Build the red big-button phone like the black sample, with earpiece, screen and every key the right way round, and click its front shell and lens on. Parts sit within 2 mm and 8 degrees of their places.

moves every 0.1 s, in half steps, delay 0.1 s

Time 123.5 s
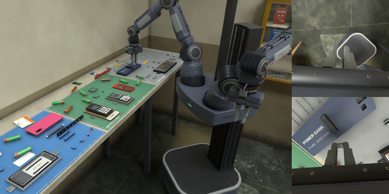C529 R479656645500600501587500549013e534547623 L589631437500600500420500560015e650559484

R485498365498478501500e499494452
R487498368500478500500
R488500365499476498500
R487500368497476499500
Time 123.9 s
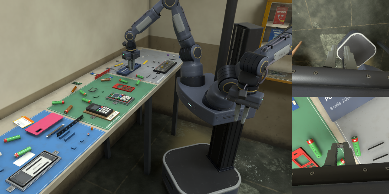C529 R475656616500600501578500563013e534545613 L589631437500600500420500560015e650559484

R484498368498478501500
R485498369498478501500
R486500367498476501500
R485500369500476500500
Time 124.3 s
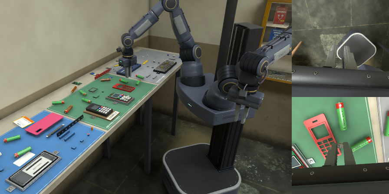C529 R472656588500600500566500575013e531547601 L589631437500600500420500560015e650559484

R485500369500478500500
R488504373498478501500
R488512384498482501500
R490522400498486501500
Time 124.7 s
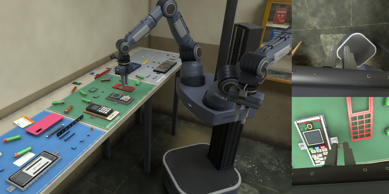C529 R469656559500600501552499585013e527552586 L589631437500600500420500560015e650559484

R493528437
R498528472
R499518496
R501506502
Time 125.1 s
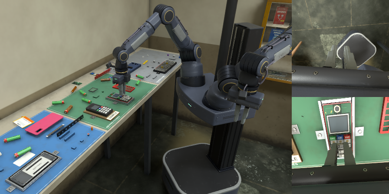C529 R467662544500600501547500588013e523559577 L589631436500600500420500560015e650559484

hold
hold
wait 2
R500498507
hold
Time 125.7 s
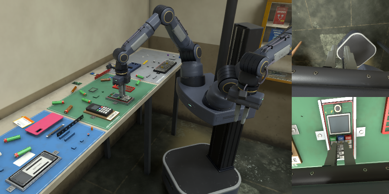C529 R467663544500600500547500588013e523559576 L589631437500600500420500560015e650559484

hold
hold
R501504502500498500500
R502508503
R502508503
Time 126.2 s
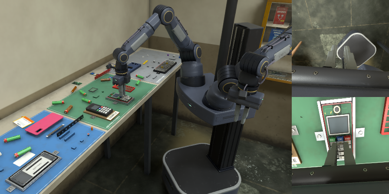C529 R467663544500600500546500589013e522559576 L589631437500600500420500560015e650559484

R502506503
R501504502
hold
hold
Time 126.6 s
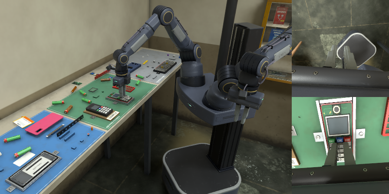C529 R467665545500600500546500589013e522560576 L589631437500600500420500560015e650559484

hold
R502498503
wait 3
R502500503499500498510
hold
hold
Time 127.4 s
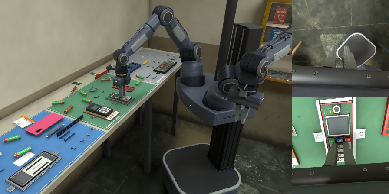C529 R467665545500600500546500589013e522560576 L589631437500600500420500560015e650559484

hold
hold
hold
R501490504
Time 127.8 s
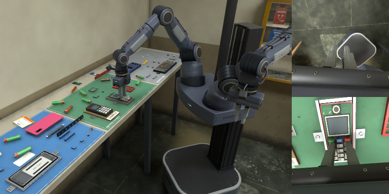C529 R467665545500600500546500589023e522560576 L589631437500600500420500560015e650559484

R500472507
R498460533501500502500
R499458576
R497470612501500502500
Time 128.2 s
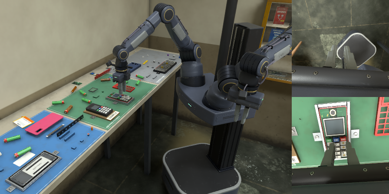C529 R467659549500600501546500589023e523557579 L589631436500600500420500560015e650559484

R493482628501502504500
R496494632502502506500
R495498634503500505500
R495498634503500505500
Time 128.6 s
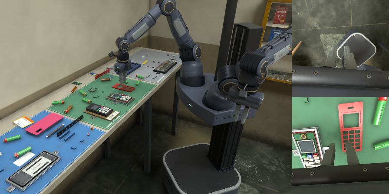C529 R466656576497600501547500588023e527550594 L589631437500600500420500560015e650559484

R495498637503502505500
R496500632503502505500
R495500634503502505500
R496498632
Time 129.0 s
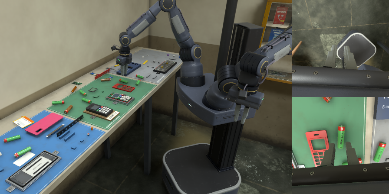C529 R465656605493600503547500588023e529548607 L589631437500600500420500560015e650559484

R495498634502502503500
R495500634503502505500
R495500630505500507500
R494498633503500505500
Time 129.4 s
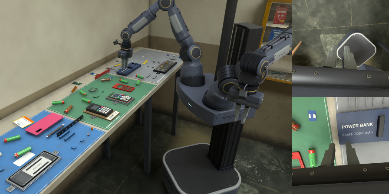C529 R463656633490599505548500588023e529548619 L589631437500600500420500560015e650559484

R495498634503502505500
R496500632503502505500
R495500634503502505500
R495500634503502505500
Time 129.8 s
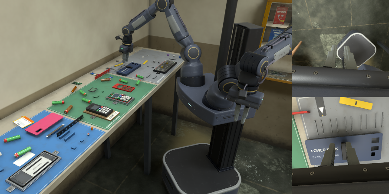C529 R462656661487599507549500587023e528551628 L589631437500600500420500560015e650559484

R495498634503500505500
R495498630503500505500
R496500632503502505500
R497500633503502505500
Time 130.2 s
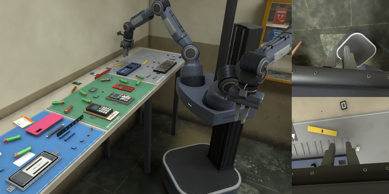C529 R461656689484598509550500587023e523558638 L589631437500600500420500560015e650559484

R497498633505502507500
R495500627503502508500
R496506632
R497518619503500505500
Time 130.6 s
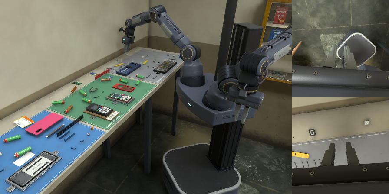C529 R460656718480597511551500586023e519571652 L589631437500600500420500560015e650559484

R499534598
R499540569
R495536535502500503500
R494522512
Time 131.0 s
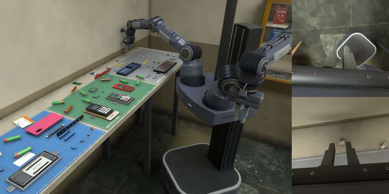C529 R460664736479597512551500586023e517590666 L589631437500600500420500560015e650559484

hold
R499500498
hold
hold
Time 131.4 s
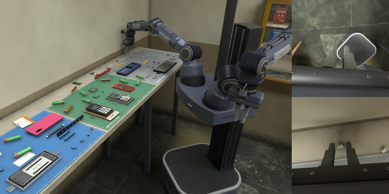C529 R459666737478597513551500586023e516593667 L589631437500600500420500560015e650559484

hold
hold
R502496496
hold
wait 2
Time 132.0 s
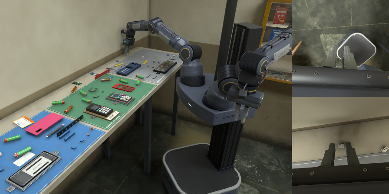C529 R459666737478597513551500586023e516593666 L589631437500600500420500560015e650559484

R500508500500498500500
R499516503500494500500
R499518503
R500512500500498500500
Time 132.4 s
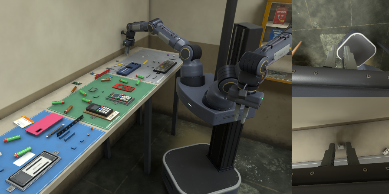C529 R459668737478597513548500587023e516594667 L589631437500600500420500560015e650559484

R501506497
hold
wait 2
R502498499500500500489
hold
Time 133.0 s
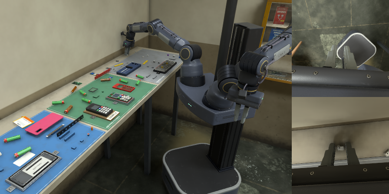C529 R459670737478597512548500588023e516595667 L589631437500600500420500560015e650559484

hold
hold
hold
R500498500500500500497
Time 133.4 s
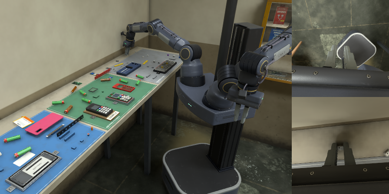C529 R459670737478597512548500588013e516595667 L589631437500600500420500560015e650559484

hold
hold
R503496498500500500496
R508480494500500500508
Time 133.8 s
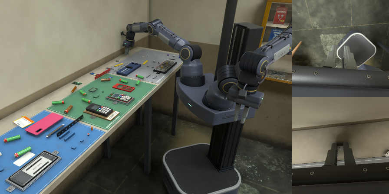C529 R459670737478597512548500588013e516596668 L589631437500600500420500560015e650559484

R510460486
R509442460
R505434429e506404442
R506448399e509396426
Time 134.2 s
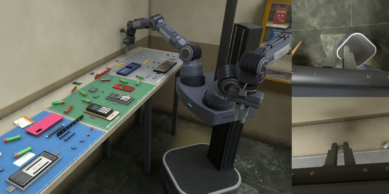C529 R460661731477597512548500588013e517587664 L589631437500600500420500560015e650559484

R508472381
R509490372
R509498372
R511500368
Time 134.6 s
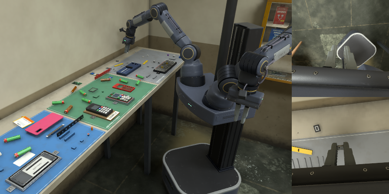C529 R461656706477597513548500588013e521566648 L589631437500600500420500560015e650559484

R511500371
R511500371
R511500368
R511498368500498500500
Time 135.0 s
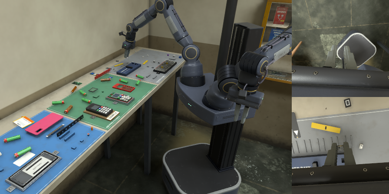C529 R463656678477597513548500588013e527554636 L589631437500600500420500560015e650559484

R509498372
R508500371
R509500372
R511500371
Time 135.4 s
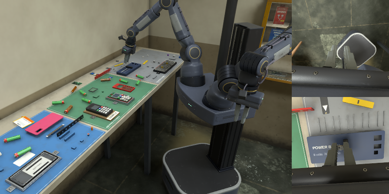C529 R465656651477596513547499588013e533548626 L589631437500600500420500560015e650559484

R511498368
R510498369
R510500369
R510500369e506496431
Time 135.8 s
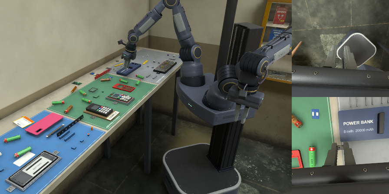C529 R466656623477596513547499588013e536545615 L589631437500600500420500560015e650559484

R511500371e505498426
R511498371e506502428
R509498372e505506429
R509500372e506510428
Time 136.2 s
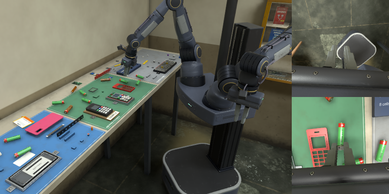C529 R468656595477597513547499588013e537544600 L589631437500600500420500560015e650559484

R510500374e506512428
R510500369498498501500e508516427
R509500372e509520428
R511500371e508526427
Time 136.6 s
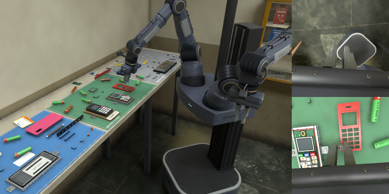C529 R470656568477596513547500588013e538547584 L589631437500600500420500560015e650559484

R510504374e506530428
R510512391e502534436
R508522412e498534443
R504526446e494528460
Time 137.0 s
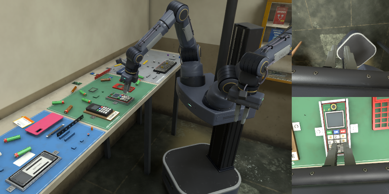C529 R472658542477596513547500588013e540553568 L589631436500600500420500560015e650559484

R503526476
R501516494
hold
hold
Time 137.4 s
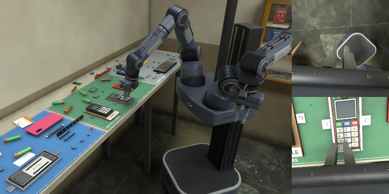C529 R472662536477597512547500588013e539558562 L589631437500600500420500560015e650559484

R501498504
hold
R501502504
R501506504
R499508503
R501506502
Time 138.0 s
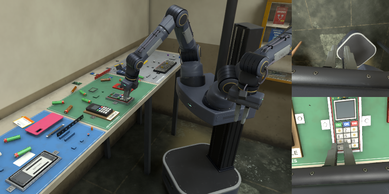C529 R472663537477597512547500588013e538558562 L589631437500600500420500560015e650559484

hold
R502500503
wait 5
R501500504
hold
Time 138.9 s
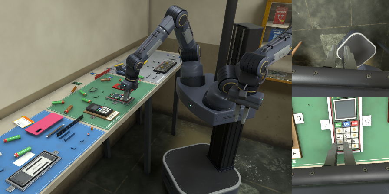C529 R472664537477597512547500588013e538558562 L589631437500600500420500560015e650559484

hold
hold
hold
R503498501
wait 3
